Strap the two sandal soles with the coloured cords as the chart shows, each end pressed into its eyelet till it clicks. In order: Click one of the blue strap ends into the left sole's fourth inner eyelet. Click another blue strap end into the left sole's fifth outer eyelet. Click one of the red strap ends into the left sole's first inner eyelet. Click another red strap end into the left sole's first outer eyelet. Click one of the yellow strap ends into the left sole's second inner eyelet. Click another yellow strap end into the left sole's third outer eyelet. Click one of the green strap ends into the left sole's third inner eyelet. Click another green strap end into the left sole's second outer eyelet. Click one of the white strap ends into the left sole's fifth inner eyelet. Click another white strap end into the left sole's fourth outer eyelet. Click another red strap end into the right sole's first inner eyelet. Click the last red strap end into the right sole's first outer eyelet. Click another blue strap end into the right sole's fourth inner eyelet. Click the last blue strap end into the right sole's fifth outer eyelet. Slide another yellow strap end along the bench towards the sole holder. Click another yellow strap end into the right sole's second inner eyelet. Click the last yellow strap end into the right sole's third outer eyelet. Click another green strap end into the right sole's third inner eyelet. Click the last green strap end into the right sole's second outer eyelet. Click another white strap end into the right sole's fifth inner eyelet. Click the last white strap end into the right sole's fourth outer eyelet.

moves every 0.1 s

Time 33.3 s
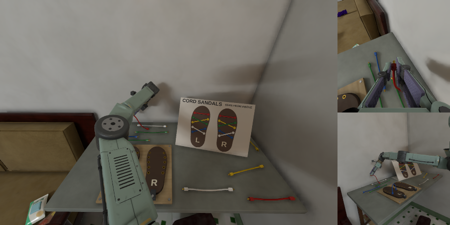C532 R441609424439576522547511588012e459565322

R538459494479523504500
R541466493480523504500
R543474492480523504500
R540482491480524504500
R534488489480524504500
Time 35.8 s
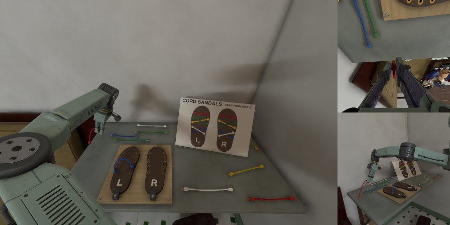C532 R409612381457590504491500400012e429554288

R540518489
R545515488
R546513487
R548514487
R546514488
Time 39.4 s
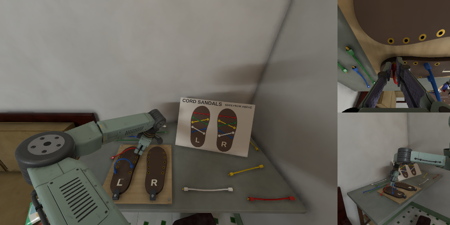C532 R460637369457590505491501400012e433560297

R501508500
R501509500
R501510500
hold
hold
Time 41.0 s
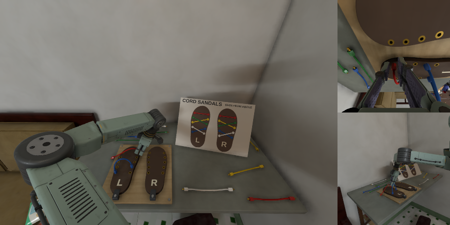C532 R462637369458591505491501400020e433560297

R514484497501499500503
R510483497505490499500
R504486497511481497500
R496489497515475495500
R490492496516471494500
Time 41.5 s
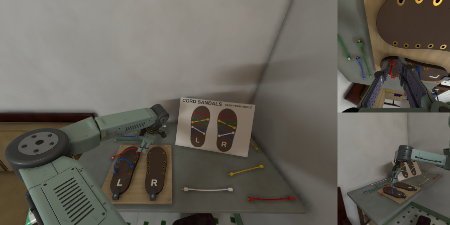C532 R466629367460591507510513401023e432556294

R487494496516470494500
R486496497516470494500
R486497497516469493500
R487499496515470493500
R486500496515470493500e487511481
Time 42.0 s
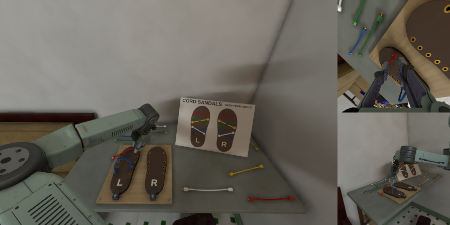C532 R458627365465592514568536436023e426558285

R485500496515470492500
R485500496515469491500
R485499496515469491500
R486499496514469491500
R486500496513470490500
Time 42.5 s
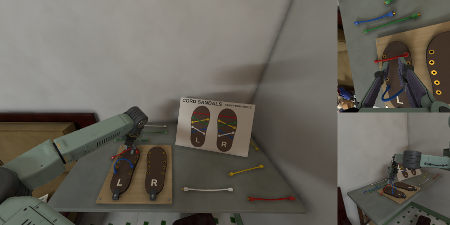C532 R450626363469593521594533494023e420564274

R486500496513470489500
R486500496513470489500
R486499496513469489500
R485500496513469488500
R486500496512470488500
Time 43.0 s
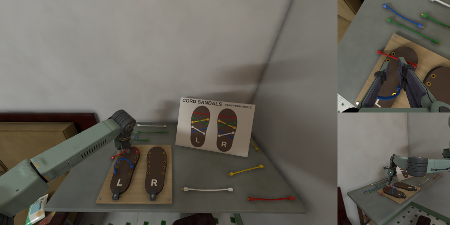C532 R442626360475592529584506554023e416571263

R486500496511470488500
R486500496511469487500
R485500496511470486500
R485499496511470486500
R486500496510470486500
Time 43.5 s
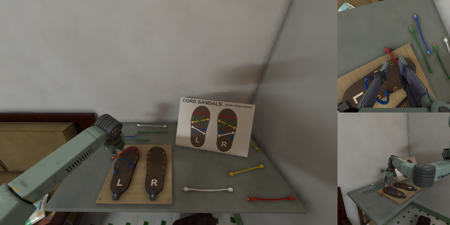C532 R434626358480591535540475588023e414580253

R487501497510470485500
R487503498510471485500
R489508499507479489500
R492512500504486493500
R496512501
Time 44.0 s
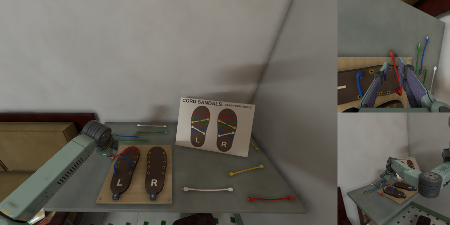C532 R428629357483590540491458590023e414590247

R498510502500498499500
R499506502
hold
hold
hold
R497504501
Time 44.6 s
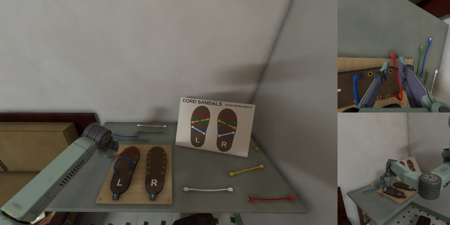C532 R428631358483590540489458590023e414591248

R494509502
R490515504
R488519506
R490519507500499500500
R494516506
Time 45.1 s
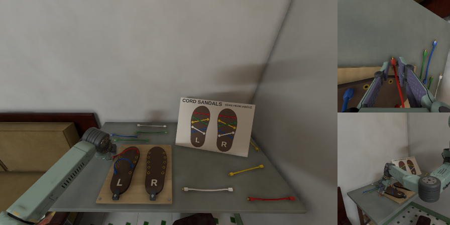C532 R423639360483590540489458590023e414595248

R496512504
R498508503
R499506503
R499504502
hold
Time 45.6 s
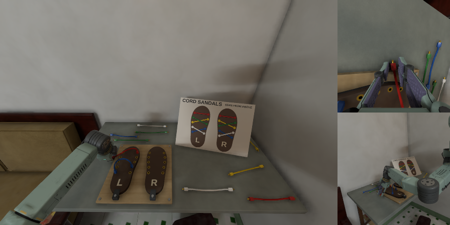C532 R422644362483590540489458590023e415597249

hold
R500500500500500500477
hold
hold
hold
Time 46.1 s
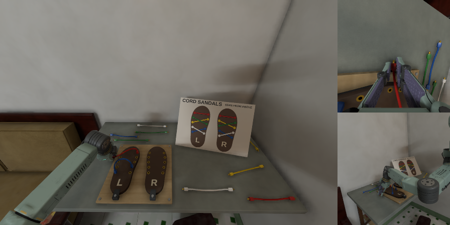C532 R422644362483590540489458590013e415598249

hold
hold
hold
hold
hold
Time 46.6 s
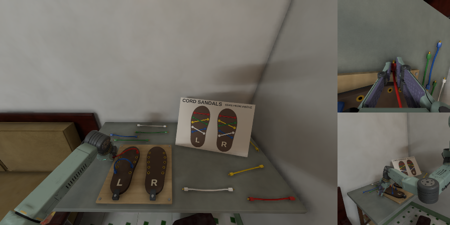C532 R422644362483590540489458590012e415598249

hold
R502496500
R503491500500501499500
R505486502497502496500
R506482503492504491500
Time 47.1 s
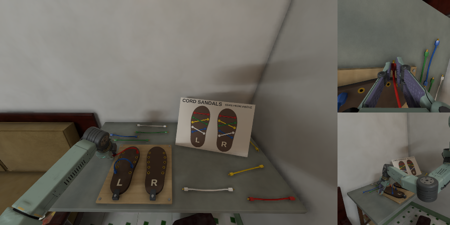C532 R423641362486591539489460591012e415596251

R508480505488507486500
R508480506487509483500
R510483508486509481500
R512488509487509481500
R515494510488509481500
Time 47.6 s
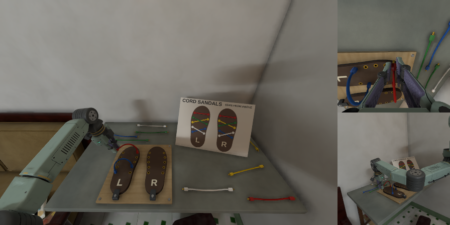C532 R429631366524596513496487599012e416589268

R516499510488509481500
R514505507491507485500
R512508503494505489500
R508508501497503494500
R504506500
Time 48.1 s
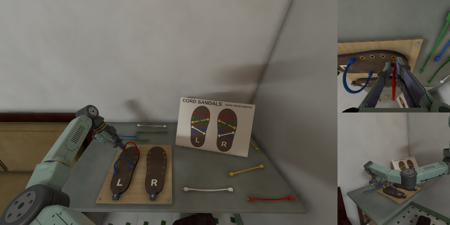C532 R435634369545589498505500600012e422591282

R502504500
hold
R500500500
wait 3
R500501500
R499503500
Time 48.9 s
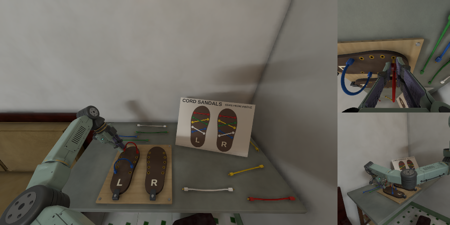C532 R435634369545589498505500600012e422592282

R499504500
R500504500
R500504500
R500505500
R499505500
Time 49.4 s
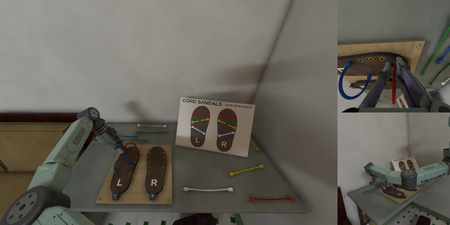C532 R435636369545589498505499600012e422593282

R497504500
R496504500
R495503500
R493503501
R492503501
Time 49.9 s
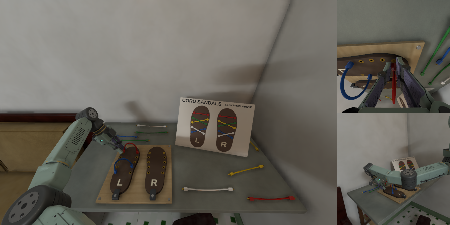C532 R434636369546589498506500600012e422593282

R493503501
R494503500
R495504500
R496505500
R497506501
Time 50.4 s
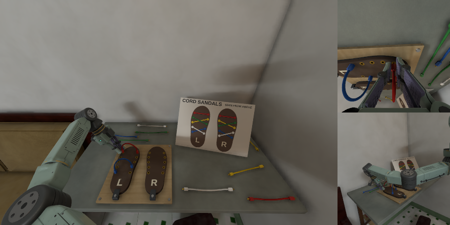C532 R432637369546589498505499600012e422593283

R499506501
R500507500
R500508500
R499509500
R500510500
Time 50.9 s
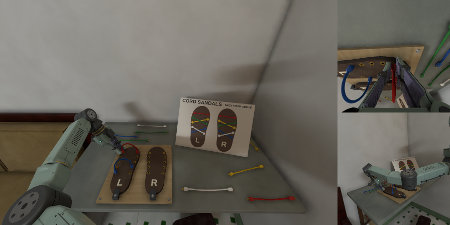C532 R432638369546589498505499600012e422593283

R500510500
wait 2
R500504500
R500502500
R500500500
R500498500500500500510
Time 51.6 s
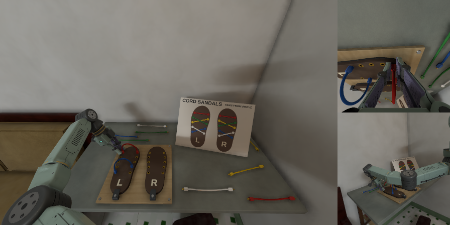C532 R432638369545589498505500600012e422593282

R500498500500500500508
hold
hold
hold
R497497501
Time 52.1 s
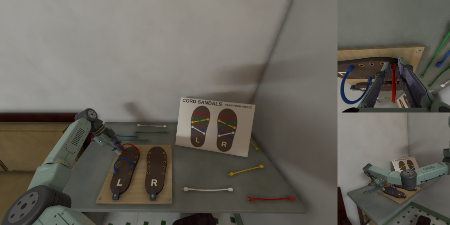C532 R432638369545589498505500600020e422593282

R493493501
R489486500
R488479500500501500503
R496470500503507499500
R508464499507514498500e499481499
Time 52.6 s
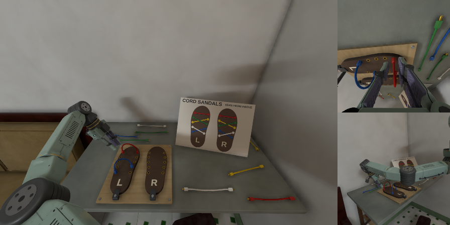C532 R429626369546589498512496599023e422587284

R526468497509518497500e496478494
R542478496510519497500e495486491
R553489496510520497500e497499493
R559497494511521496500
R561501494511521496500
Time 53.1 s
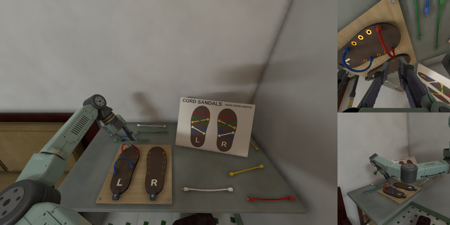C532 R454618367549587497547476585023e420583281

R562501494511521495500
R562500495511520495500
R561501495511520496500
R561500494512520496500
R563500494512521495500
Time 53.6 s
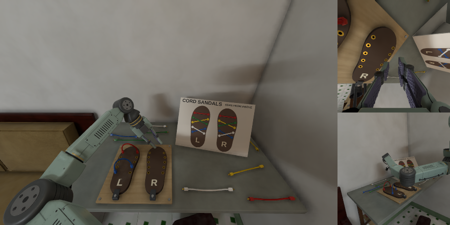C532 R487618364553585496572457554023e423590285

R560500495512520495500
R562501494512520495500
R562501494512519495500e516515522
R562500494513519495500e519513525
R561500494513519495500e521510526
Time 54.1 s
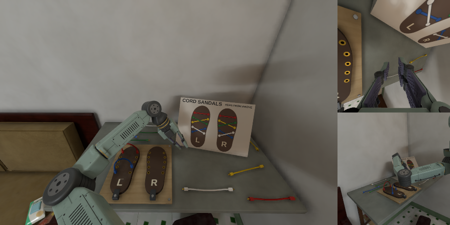C532 R518618362557582494581444518023e431596297

R561500495513519495500e524511527
R561500495513519495500
R561500494514519495500
R561501494514518495500
R561501494514518495500
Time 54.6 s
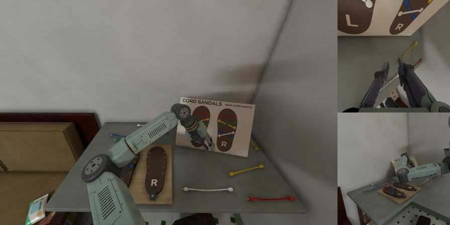C532 R554619359562578492573439470023e445599312

R559500495514518495500
R561500495515518495500
R560500495514517495500
R561501494515518495500
R559503495515517495500
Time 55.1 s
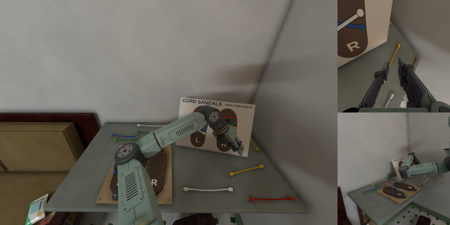C532 R587619356565575491551447432023e466599326

R555508495515517495500
R549519496515517494500
R539530497515516494500
R528536499512513496500e520523499
R518536499508508497500
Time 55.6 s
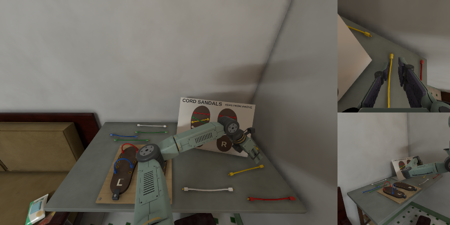C532 R609632354568572490525464410023e484606330

R510527500504503498500
R505516500
R502506501
R500502500
hold
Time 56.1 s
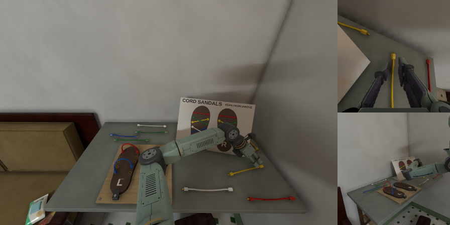C532 R611638354569572490523466409023e485610329

hold
R505503501
R511506501
R517510501500500501500
R519512501
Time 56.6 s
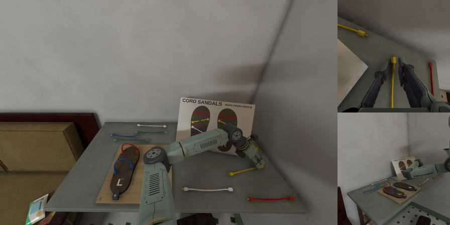C532 R617641354568572490523466409023e489610330

R517511501
R513509501
R508505500
R504503500
hold
